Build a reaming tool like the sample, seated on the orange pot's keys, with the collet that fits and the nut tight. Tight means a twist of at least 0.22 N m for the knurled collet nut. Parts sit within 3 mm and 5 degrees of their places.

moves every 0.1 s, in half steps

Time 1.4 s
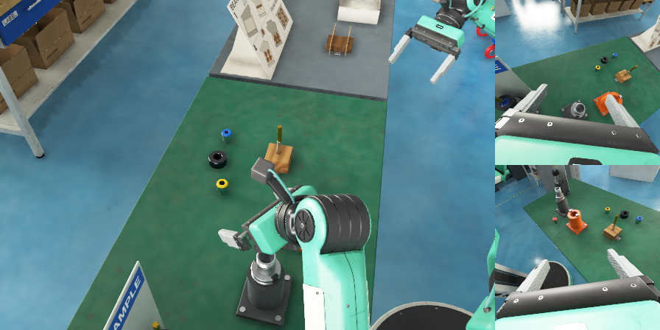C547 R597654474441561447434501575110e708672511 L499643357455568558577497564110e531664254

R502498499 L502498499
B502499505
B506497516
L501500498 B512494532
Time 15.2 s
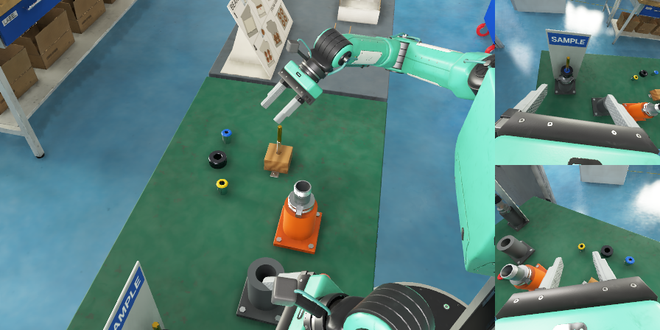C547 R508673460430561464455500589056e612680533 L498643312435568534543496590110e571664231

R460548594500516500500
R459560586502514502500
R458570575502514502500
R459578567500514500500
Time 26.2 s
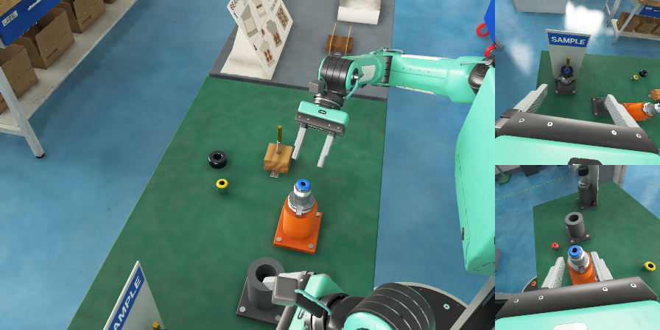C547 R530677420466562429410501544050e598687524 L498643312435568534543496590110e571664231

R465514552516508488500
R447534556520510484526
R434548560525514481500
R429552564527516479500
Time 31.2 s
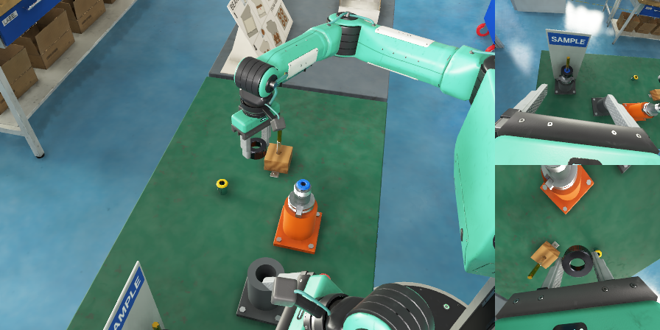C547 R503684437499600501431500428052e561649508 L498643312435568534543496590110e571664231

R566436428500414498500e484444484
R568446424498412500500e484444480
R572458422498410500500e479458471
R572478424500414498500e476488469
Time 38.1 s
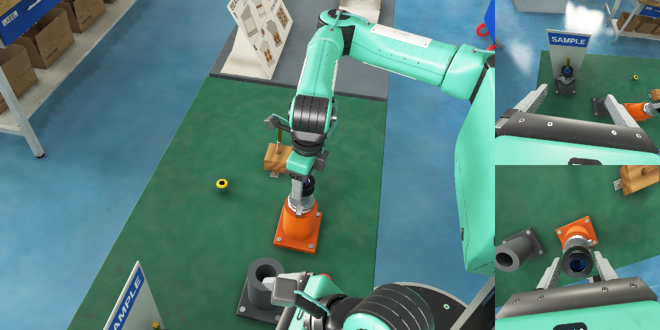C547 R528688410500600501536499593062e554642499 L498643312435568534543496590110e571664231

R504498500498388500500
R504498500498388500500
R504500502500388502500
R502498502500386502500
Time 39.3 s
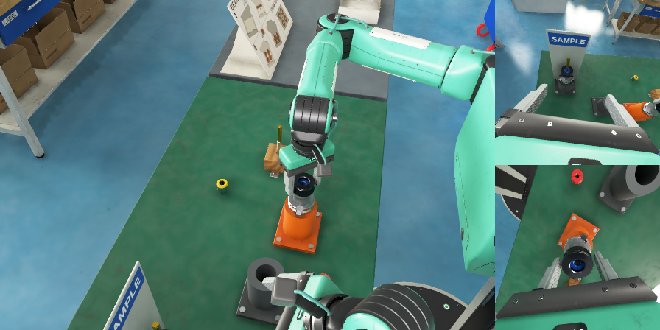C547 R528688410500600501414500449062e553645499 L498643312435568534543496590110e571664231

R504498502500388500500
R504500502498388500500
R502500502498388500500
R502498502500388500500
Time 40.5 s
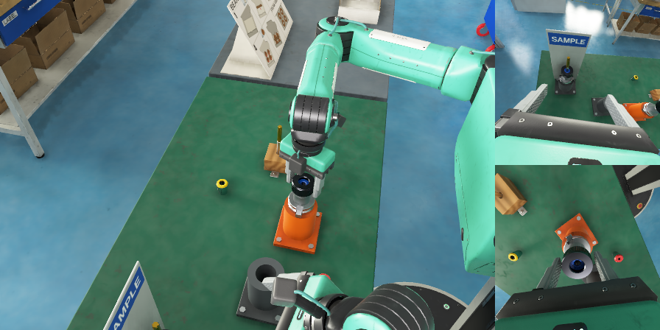C547 R528688410500600500578500437062e554646499 L498643312435568534543496590110e571664231

R502498502
R502498502500500500500
hold
hold
R504498500500530500500
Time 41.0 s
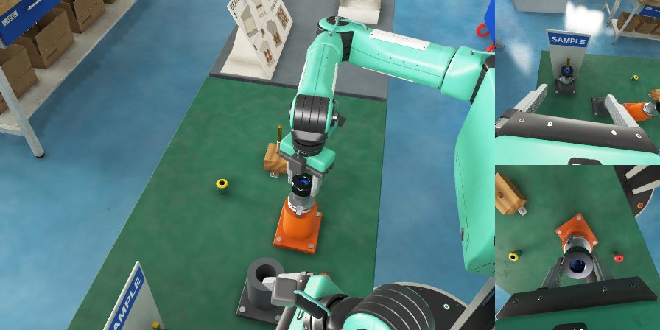C547 R528688410500600500577500436052e554646499 L498643312435568534543496590110e571664231

R504498500500574500500e498492498
R504498500500602500500
R504498500500610500500
R504498500500612500500
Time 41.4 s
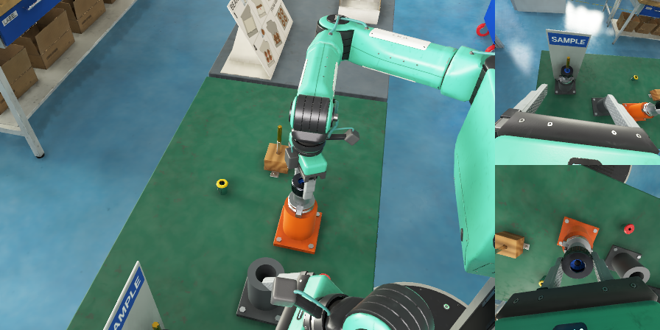C547 R528688410499600500514500401052e554645499 L498643312435568534543496590110e571664231

R502498500500614500500
R502498500500614500500
R502498500500612500500
R502498500500612500500
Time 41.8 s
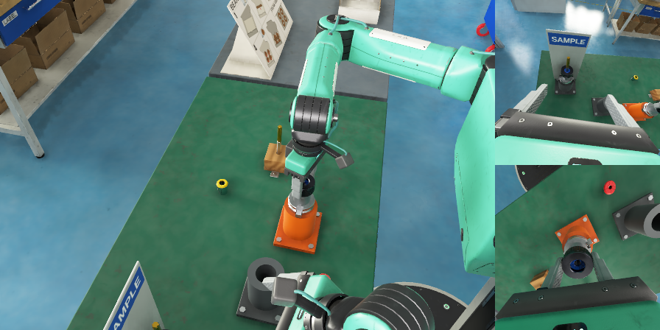C547 R528688410499600500437500422052e553645499 L498643312435568534543496590110e571664231

R502498502498612500500
R502498502498614500500e502492502
R502498502500614500500
R502498502498612500500
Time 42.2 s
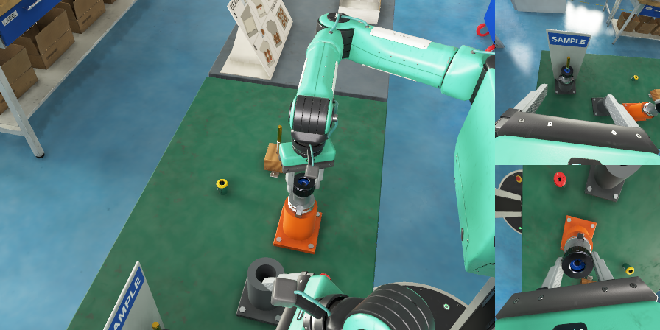C547 R528688410500600500400500493052e553644499 L498643312435568534543496590110e571663231

R502498502498612500500
R504498502500612500500
R504498502500612500500
R504498502500612500500
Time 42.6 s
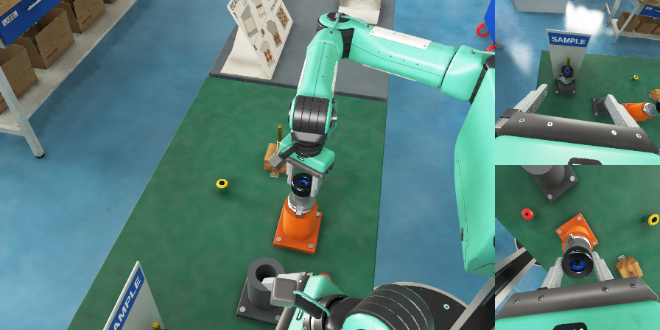C547 R528688410500600500427500569052e554644499 L498643312435568534543496590110e571664231

R504498502500614500500
R504498502500614500500
R504498502500612500500e500492500
R504498502500612500500
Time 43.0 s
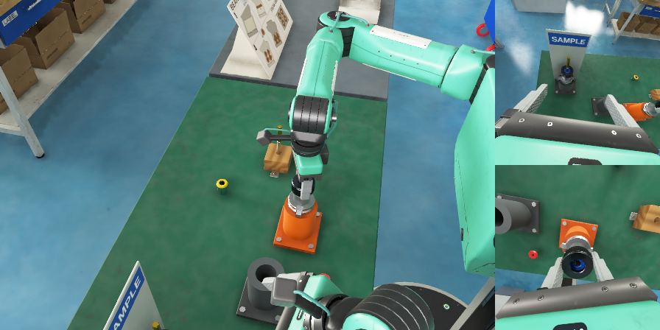C547 R527688410500600500501500600052e554643499 L498643312435568534543496590110e571663231

R504498502500612500500
R504498502500612500500
R504498502500612500500
R504498500500614500500
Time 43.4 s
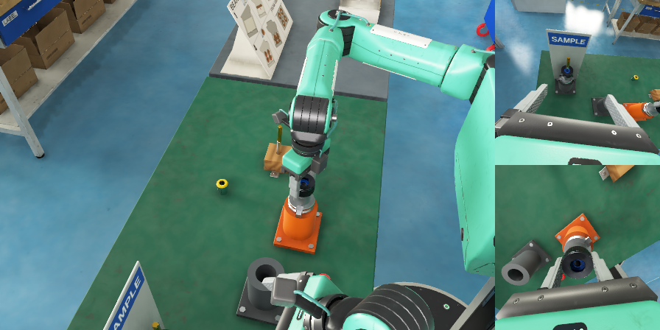C547 R528688410500600500574500567052e554642499 L498643312435568534543496590110e571664231

R504498500500612500500
R504498500500584500500e500490500
R504498500500540500500
hold
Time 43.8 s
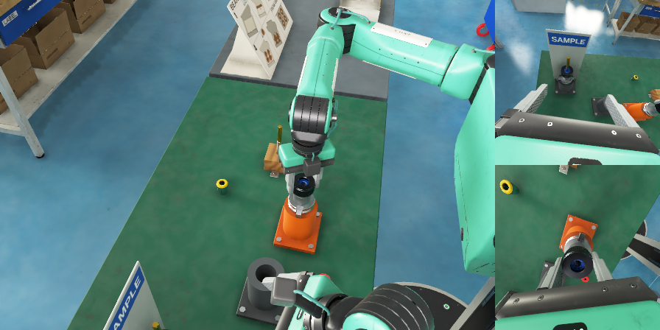C547 R528688410500600500597500525052e554641499 L498643312435568534543496590110e571664231

hold
R504498500500500500510
hold
hold
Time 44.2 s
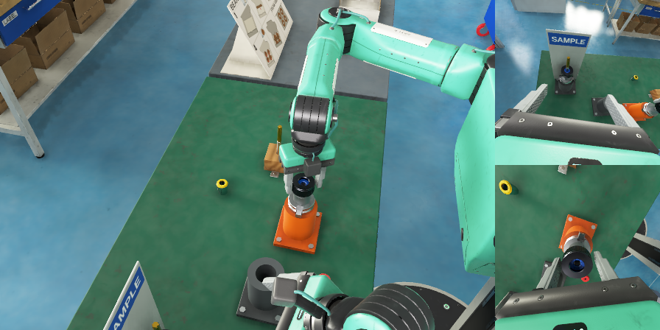C547 R528688410500600500597500524062e554641499 L498643312435568534543496590110e571664231

R502498502
R500498502500488500500
R502498502500448500500
R502498502500410500500
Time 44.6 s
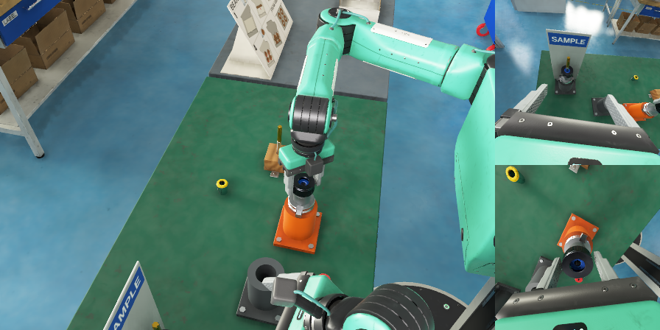C547 R528688410500600500588500548062e554641499 L498643312435568534543496590110e571664231

R504498502500392502500
R502500500500388502500
R502500500500388500500
R502498500500386500500
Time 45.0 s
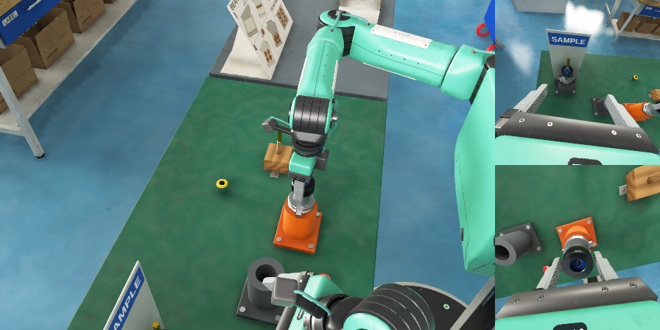C547 R528688410500600500525500597062e554642499 L498643312435568534543496590110e571664231

R504498500500388500500
R504498502500390500500
R502498502500388500500
R502498500500388500500
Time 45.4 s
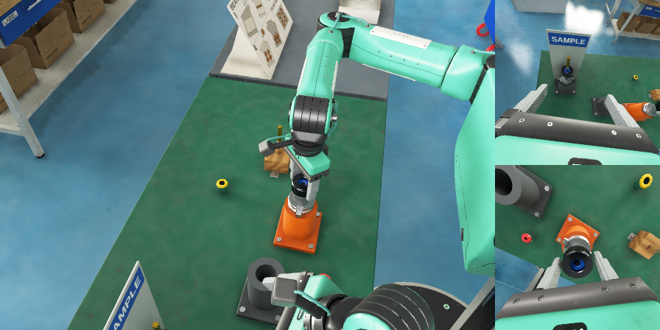C547 R528688410500600501447499585062e554643499 L498643312435568534543496590110e571664231

R504500500500386500500
R504500500498386500500
R502498502498388500500
R502498502500388500500
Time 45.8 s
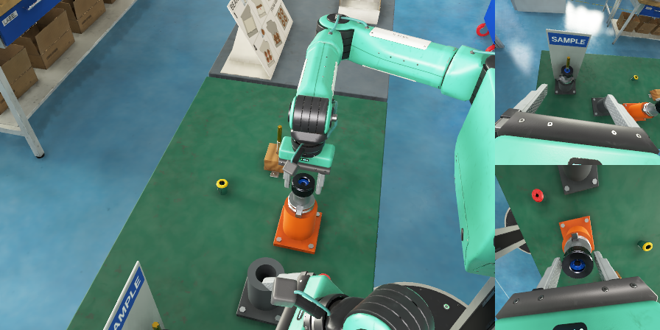C547 R528688410500600500402500518062e554645499 L498643312435568534543496590110e571664231

R504498502500388502500e500494500
R504498500500388502500
R504498502500388500500
R502498502500388500500
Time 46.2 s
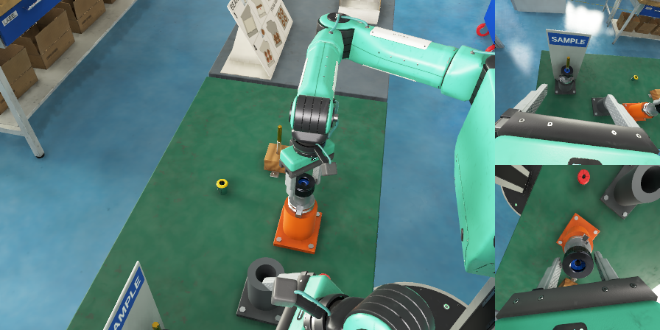C547 R528688410500600500420500440062e554644499 L498643312435568534543496590110e571664231

R502498502500388500500
R504500500500388500500
R504500500500386500500
R502498502500388500500
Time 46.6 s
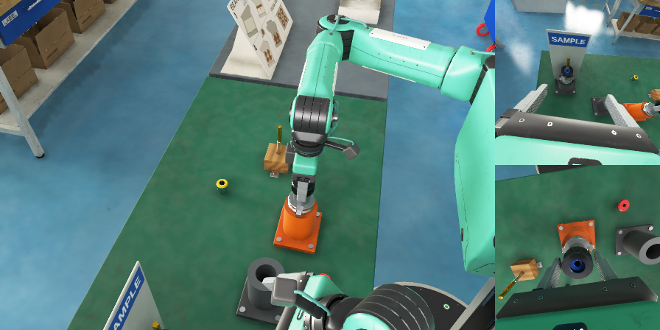C547 R528688410500600500490500401062e554645499 L498643312435568534543496590110e571664231

R502498502500388500500
R502498502500388500500
R504498502500388502500
R502498502500398502500
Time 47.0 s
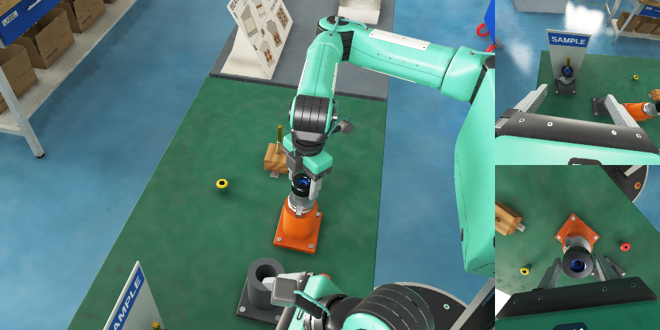C547 R528688410500600500565500424062e554646499 L498643312435568534543496590110e571664231

R502500502500438500500
R502498500500478500500
hold
R502498500500500500479
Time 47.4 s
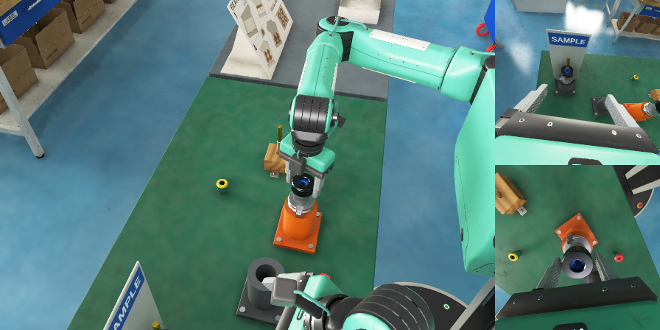C547 R528688410500600500578500437062e554647499 L498643312435568534543496590110e571664231

hold
hold
hold
R504500502500510500500
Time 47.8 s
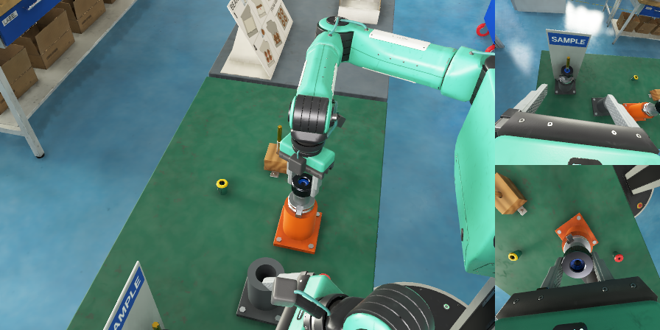C547 R528688410500600500578500437052e554646499 L498643312435568534543496590110e571664231

R504500502500550500500
R504500502500590500500
R504500502500610500500e500492500
R504500502500612500500
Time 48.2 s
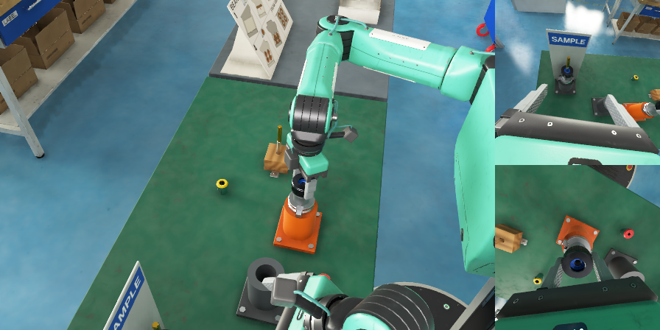C547 R528688410500600500524500403052e554646499 L498643312435568534543496590110e571663231

R504500502500612500500
R504500500500612500500
R504500500500614500500
R504500500500614500500
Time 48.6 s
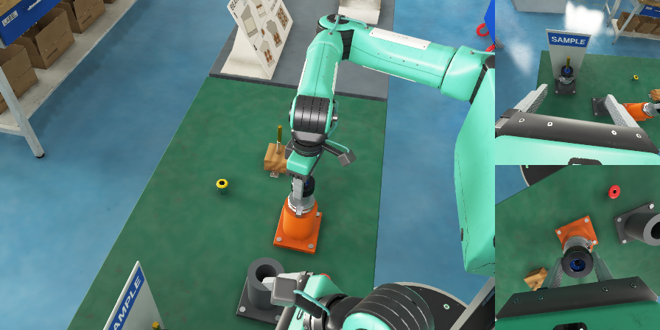C547 R528688410499600500445500417052e554645499 L498643312435568534543496590110e571664231

R504500500500612500500
R504500500500612500500
R504500500500614500500
R504500500500612500500e500492502
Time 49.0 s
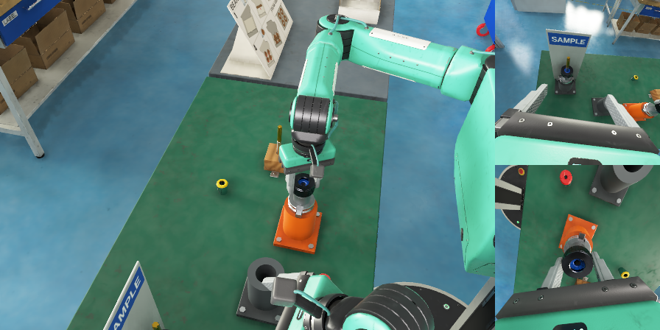C547 R528688410499600500401499483052e554645499 L498643312435568534543496590110e571664231

R504500500500612500500
R504500500498612500500
R504500500498612500500
R502500500498612500500
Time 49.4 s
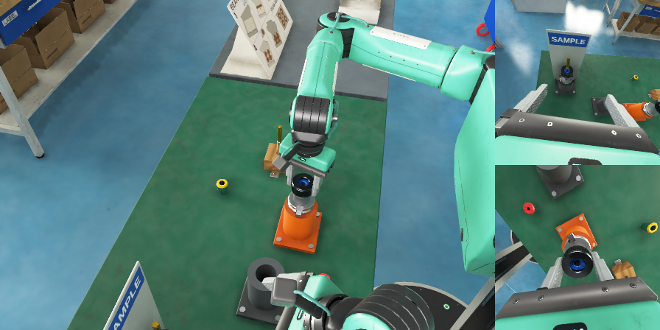C547 R528688410499600500421499561052e554644499 L498643312435568534543496590110e571664231

R502500502498614500500
R502500502498614500500
R502500502498612500500
R502500502498612500500
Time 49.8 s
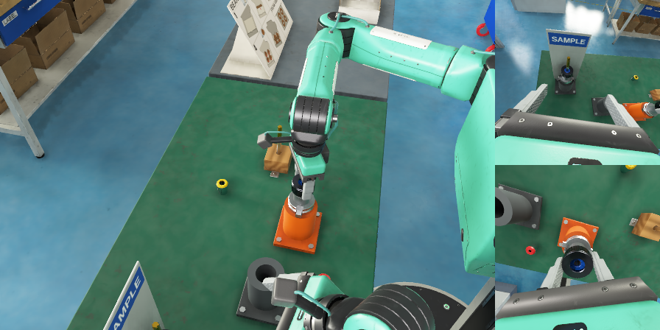C547 R528688410499600501491499600052e554644499 L498643312435568534543496590110e571663231

R502500502498612500500e500492500
R502500502498612500500
R502500502498612500500
R504500502498614500500
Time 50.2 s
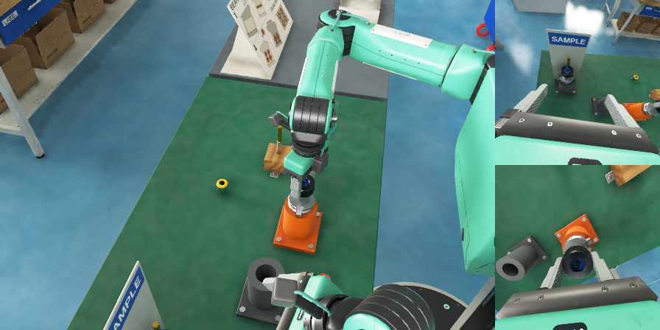C547 R528688410500600501566500575052e554642499 L498643312435568534543496590110e571664231

R504500502498612500500
R504500502500602500500
R504500502500564502500
hold
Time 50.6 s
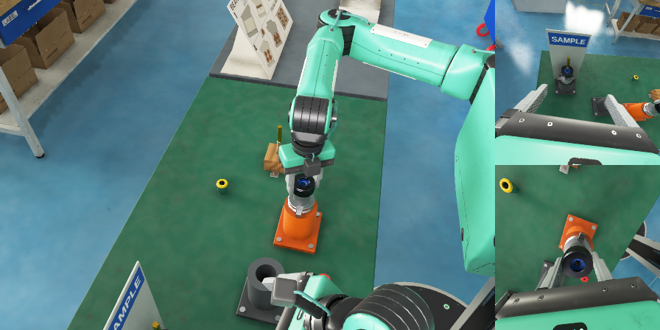C547 R528688410500600500597500525052e554642499 L498643312435568534543496590110e571663231

hold
R504500502500500502510
hold
R502498502
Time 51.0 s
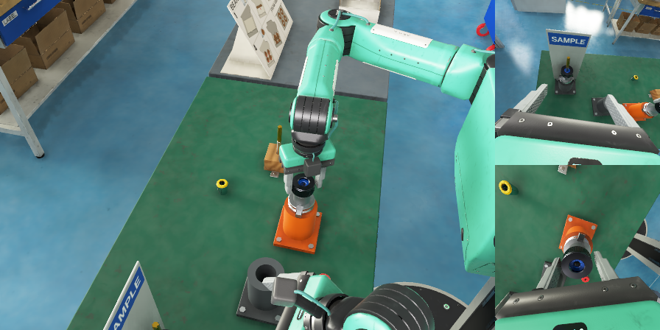C547 R528689410500600500597500524062e554642499 L498643312435568534543496590110e571664231

R502498500500470500500
R502498500500426500500
R502498500500396500500
R502498502500388500500
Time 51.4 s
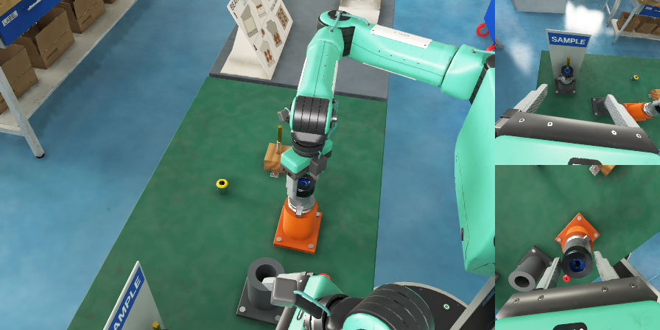C547 R528688410500600500570500572062e554643499 L498643312435568534543496590110e571664231

R502498500500388500500
R502498500500388502500
R502498500498388502500
R504498500500386500500
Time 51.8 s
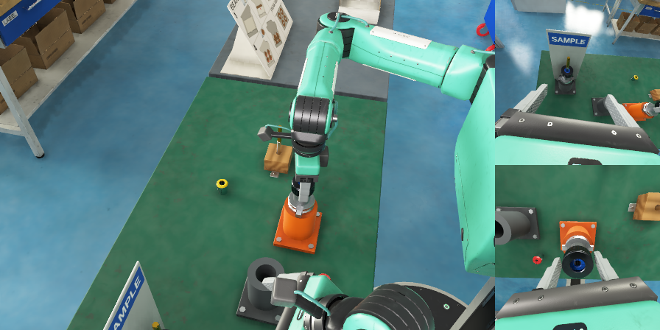C547 R528688410500600500495500600062e554644499 L498643312435568534543496590110e571664231

R502498502500388500500e500498500
R502500500500388500500
R502500500500388500500
R504498500500386500500
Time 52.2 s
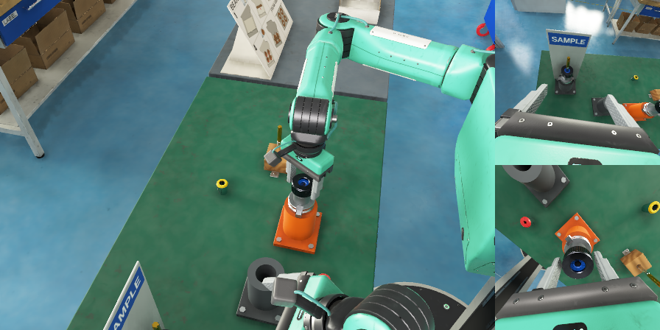C547 R528689410500600500423500564062e553644499 L498643312435568534543496590110e571664231

R504498502500388500500
R504498502500388500500
R502498502500388500500
R502498502498388500500
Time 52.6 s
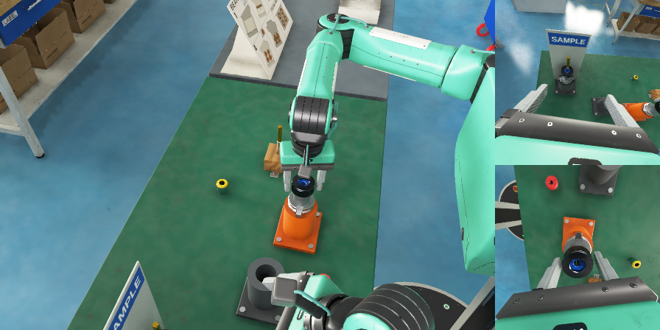C547 R528688410500600501401500487062e553644499 L498643312435568534543496590110e571664231

R504500500498388500500
R504500500500388502500
R504498502500388502500
R502498502500388500500
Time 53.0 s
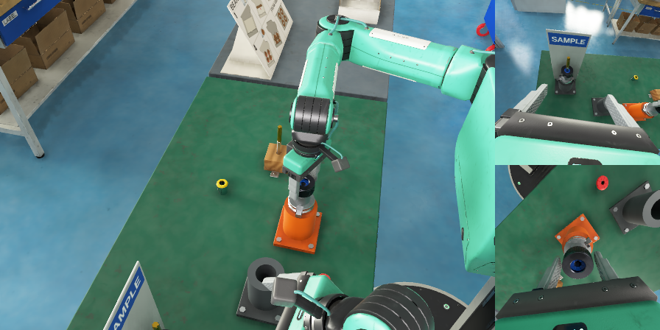C547 R528688410500600500442500419062e554646499 L498643312435568534543496590110e571664231

R502498502500388500500
R502498502500388500500
R504498502500388500500
R504498502500388500500
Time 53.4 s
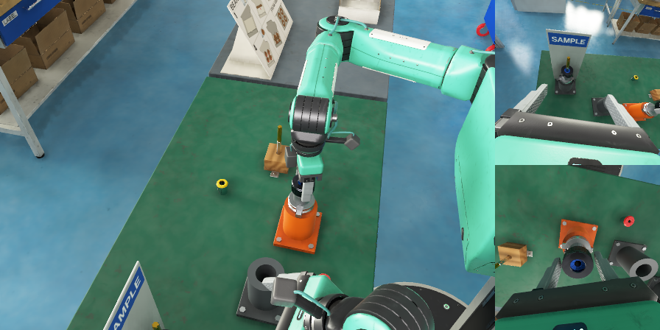C547 R528688410500600500520500402062e554646499 L498643312435568534543496590110e571664231

R502498502500388502500
R502500502500388502500
R502500500500416500500
R504498500500460500500
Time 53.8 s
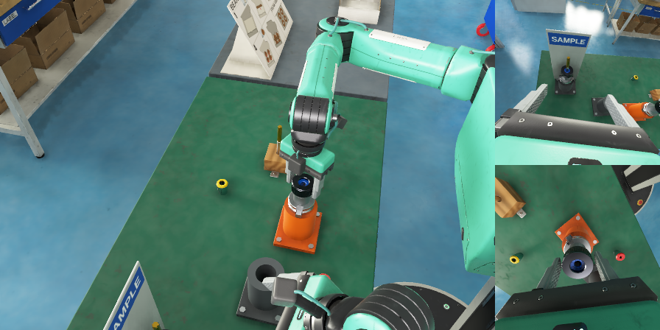C547 R528689410500600500577500436062e554647499 L498643312435568534543496590110e571664231

hold
R502498502500500500478
hold
hold
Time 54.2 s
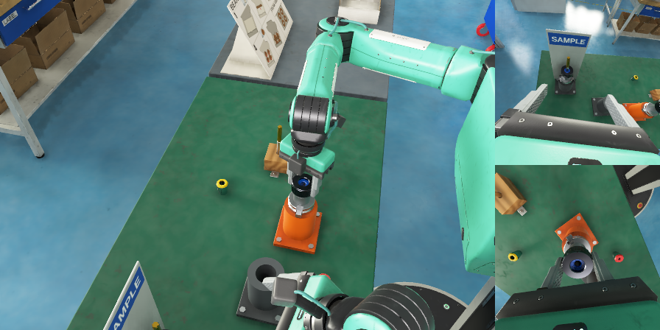C547 R528688410500600500578500437052e554647499 L498643312435568534543496590110e571664231

hold
hold
R502500500500528500500e498492498
R502500500500572500500
R502500500500602500500
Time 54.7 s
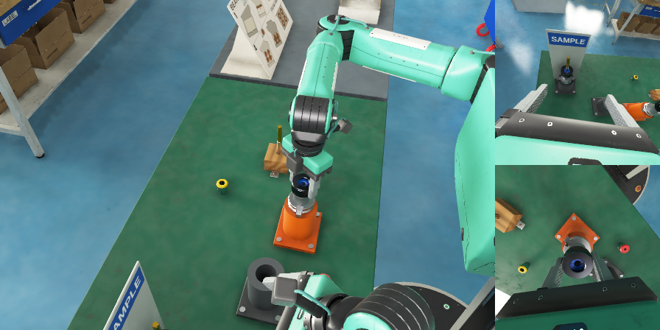C547 R528688410500600500553500415052e554646499 L498643312435568534543496590110e571664231

R502500500500612500500
R502500500500612500500
R502500500500614500500
R502500502500614500500
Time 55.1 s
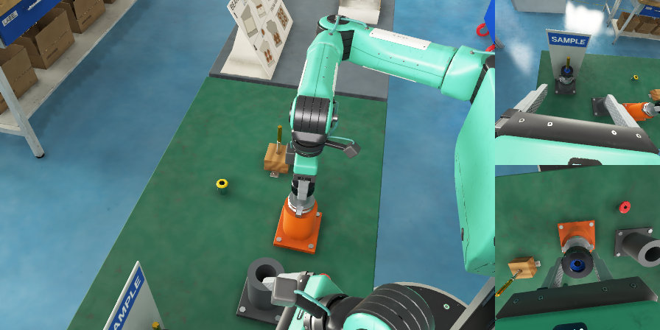C547 R528688410499600500473500404052e554646499 L498643312435568534543496590110e571664231

R502500502500614500500
R502500502500612500500
R502500502500612500500e498492498
R502500502500612500500
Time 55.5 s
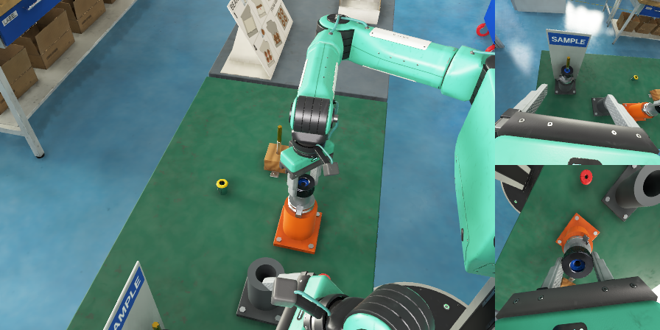C547 R528688410499600500411499454052e554645499 L498643312435568534543496590110e571664231

R502500502500614500500
R502500502500612500500
R504500502498612500500
R504500502498612500500
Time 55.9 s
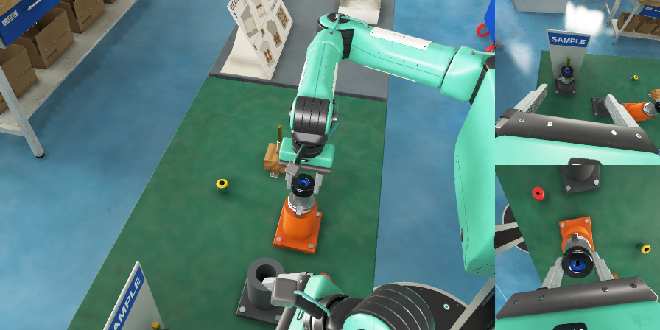C547 R528689410499600500406499534052e554644499 L498643312435568534543496590110e571663231

R504500502498612500500
R504500502498612500500
R504500502498612500500
R504500502498612500500e502492500
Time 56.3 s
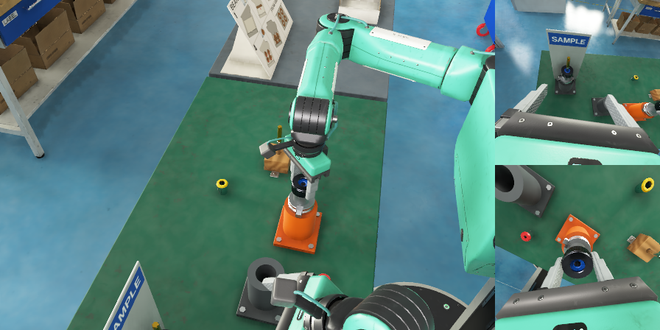C547 R527689410499600501461499592052e554644499 L498643312435568534543496590110e571663231

R504500502498612500500
R504500502498612500500
R504500502498612500500
R504500502498612500500
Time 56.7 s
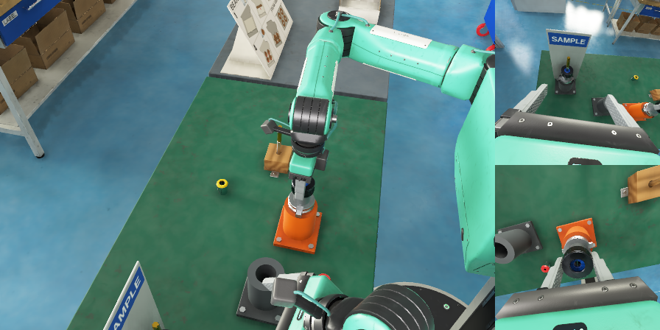C547 R527689410500600501541499591052e554643499 L498643312435568534543496590110e571664231

R504500502498612500500
R504500500498614500500
R504500500498614500500
R504500500498584502500
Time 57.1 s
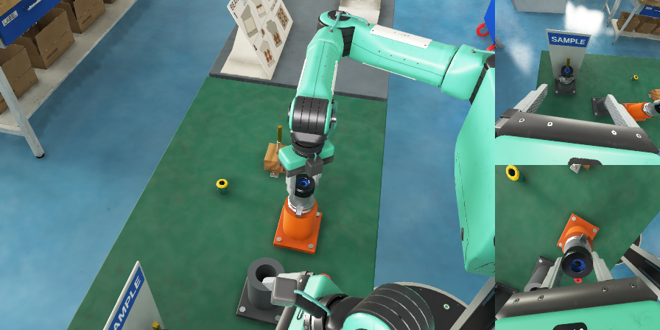C547 R528689410500600500594500534052e554643499 L498643312435568534543496590110e571664231

R504500500500538502500
hold
hold
R504498500500500500500
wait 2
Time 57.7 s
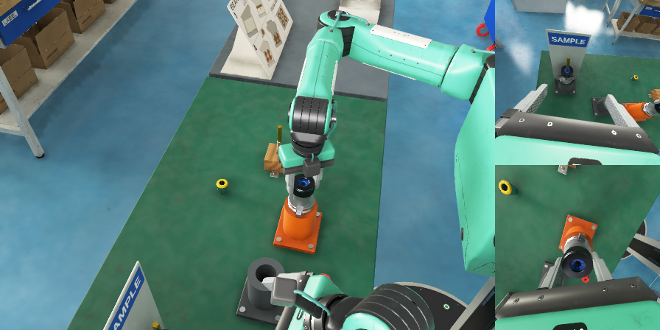C547 R528689410500600500597500524052e554643499 L498643312435568534543496590110e571664231

hold
hold
R502498500500498500510
hold
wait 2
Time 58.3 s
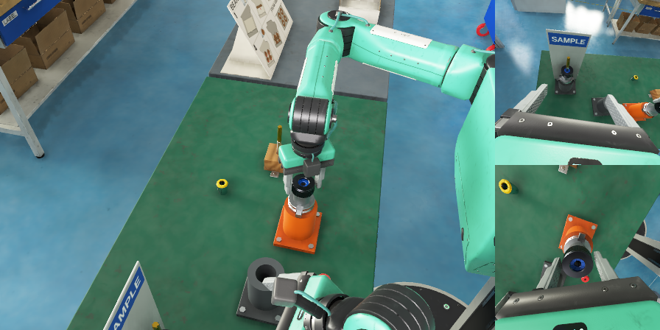C547 R528689410500600500597500525062e554643499 L498643312435568534543496590110e571664231

R504500502500480502500
R504500502500436502500
R502498502500402500500
R502498502500390500500
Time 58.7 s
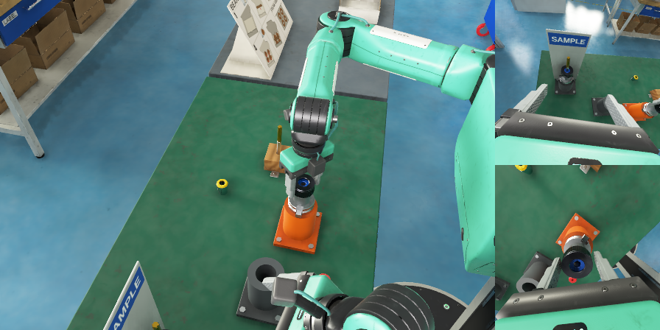C547 R528689410500600501579500561062e554643499 L498643312435568534543496590110e571664231

R502498500498388500500
R502498500500388500500
R502498500500388500500
R504500500500386502500
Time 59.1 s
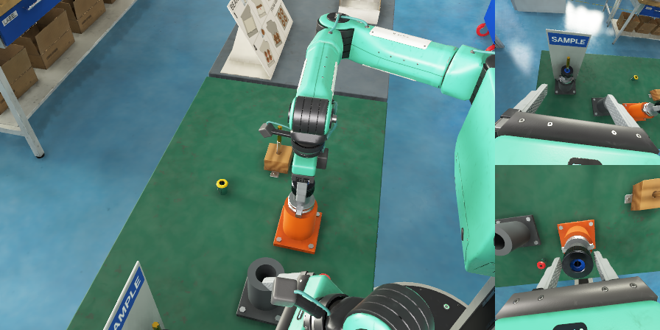C547 R528689410500600500509500600062e553644499 L498643312435568534543496590110e571664231

R504500500500388502500
R504500502500388500500
R502498502500388500500
R502498502500388500500
